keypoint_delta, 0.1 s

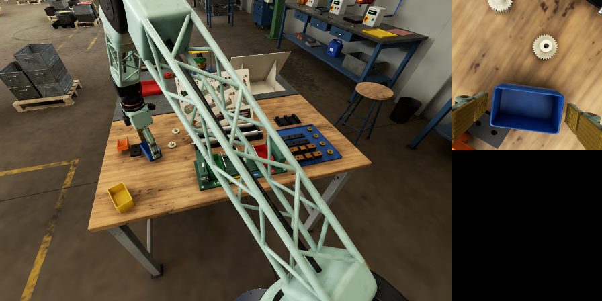R -383 693 717, 0 100 0, 63 0 -78, 134. Base. Head -15 45. Camera 738, 0 71 71, 100 0 0

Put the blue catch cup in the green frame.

R500502500500500500500501500 E500500
